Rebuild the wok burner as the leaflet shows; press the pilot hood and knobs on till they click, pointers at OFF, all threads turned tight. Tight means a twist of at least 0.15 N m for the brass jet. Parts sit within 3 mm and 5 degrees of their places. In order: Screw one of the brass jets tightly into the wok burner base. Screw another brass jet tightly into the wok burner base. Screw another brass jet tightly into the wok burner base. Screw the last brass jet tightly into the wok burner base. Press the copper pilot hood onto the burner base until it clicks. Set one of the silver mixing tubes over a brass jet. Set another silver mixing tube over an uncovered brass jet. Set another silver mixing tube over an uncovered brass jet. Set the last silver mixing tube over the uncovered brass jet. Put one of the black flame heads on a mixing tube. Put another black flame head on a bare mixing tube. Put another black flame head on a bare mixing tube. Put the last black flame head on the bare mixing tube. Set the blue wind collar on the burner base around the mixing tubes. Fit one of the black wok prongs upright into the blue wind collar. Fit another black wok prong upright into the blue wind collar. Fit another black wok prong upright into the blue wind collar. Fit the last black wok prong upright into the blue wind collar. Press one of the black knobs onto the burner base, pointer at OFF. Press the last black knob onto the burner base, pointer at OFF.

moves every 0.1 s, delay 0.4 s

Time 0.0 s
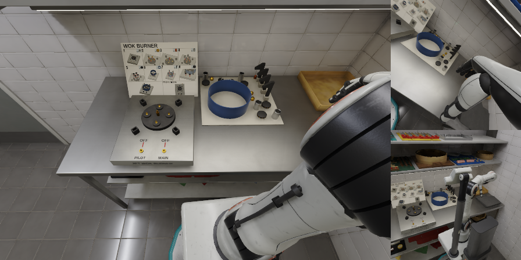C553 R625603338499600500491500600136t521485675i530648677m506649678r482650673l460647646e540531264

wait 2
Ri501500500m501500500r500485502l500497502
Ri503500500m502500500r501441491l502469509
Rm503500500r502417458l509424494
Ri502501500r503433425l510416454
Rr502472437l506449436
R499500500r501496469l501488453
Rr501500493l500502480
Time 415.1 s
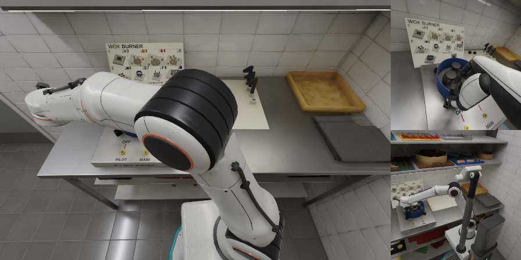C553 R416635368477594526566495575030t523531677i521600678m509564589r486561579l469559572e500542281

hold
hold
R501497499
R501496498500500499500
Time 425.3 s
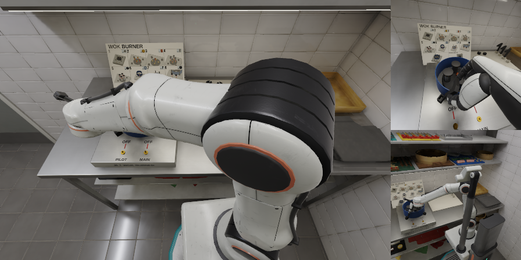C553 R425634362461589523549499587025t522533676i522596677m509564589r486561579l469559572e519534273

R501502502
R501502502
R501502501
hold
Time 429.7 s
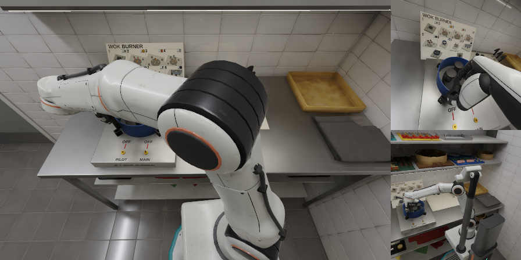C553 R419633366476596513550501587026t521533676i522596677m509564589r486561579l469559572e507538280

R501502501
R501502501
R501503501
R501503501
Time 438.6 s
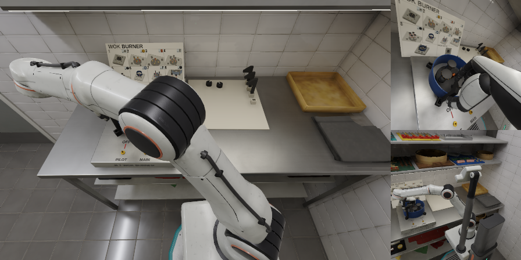C553 R418631369495600505570500572038t521526677i521608678m509562605r486557594l470556585e490550289

Rt500501500i500499500
Rt500506499i500493499m500500499r500500499l500500499
Rt501512498i501487498m500499495r500500496l500500496
Rt501518496i502482496l501500496
Rm500500495r500500496l501501496
Rt501518496i502482496m500500495r500500496l501501496
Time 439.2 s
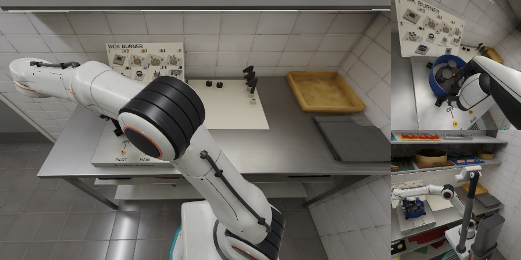C553 R418631369495600505570500572032t521530677i521605678m509562606r486557594l470556585e490550289

Rr500500496
Rm500500496r500501496l500501497
Rm500500496r500501496l500501497
R501498499
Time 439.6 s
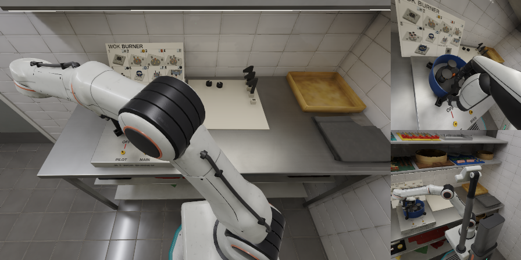C553 R418632369495600505570500572030t521531676i522603678m509561599r486557589l470556580e490550289

R501497499m500501496r499501497l500501497
hold
R501496499m500501497r499502498l500501498
R500496498m500502498r500502498
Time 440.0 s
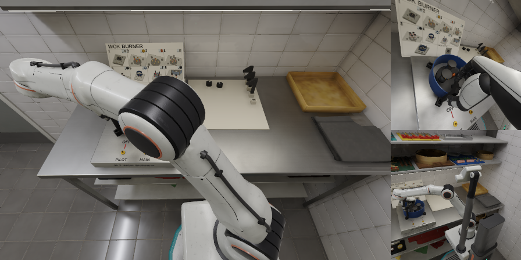C553 R418632369495600505570500572030t521531676i521603678m509561594r486558583l470558575e490550289

R498497498
R496498498r500502499
R496498498
R497497498
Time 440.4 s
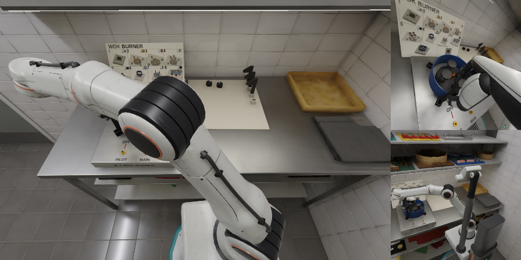C553 R418631369495600505570500572030t521531676i521603678m509563590r486559581l469559573e490550289

R498497498
hold
R501500499
hold
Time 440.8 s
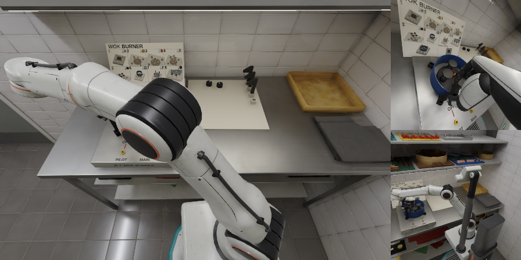C553 R416631369496600505570500572031t521531676i521603678m509564589r486561580l469559572e489551289

hold
R502500499
R502500499499500501500
R503501499498500501500
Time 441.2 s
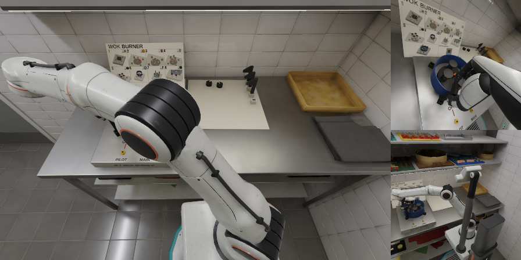C553 R415630369495600505570500572031t521531676i521603678m509564589r486561580l469559572e489551289

R503501499498500501500
R502499500499500501500
hold
hold
hold
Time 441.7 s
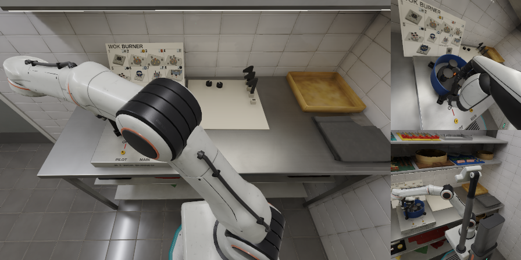C553 R416631368495600503570501572031t521531676i521603678m509564589r486561580l469559572e489551289

hold
R501499499
hold
R501500499
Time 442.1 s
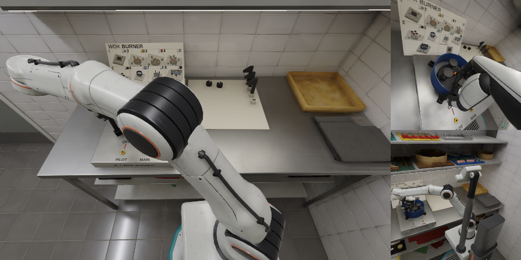C553 R416631368494600502570503572031t521531676i521603678m509564589r486561580l469559572e490550290

R502500499
R502500499
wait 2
R501500500
hold
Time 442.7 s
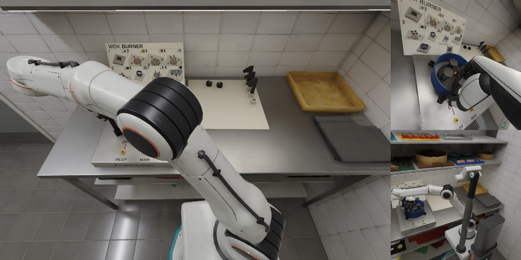C553 R416632368494600502570503572031t521531676i521603678m509564589r486561580l469559572e490550290

R501500499
R502500499
hold
hold
hold
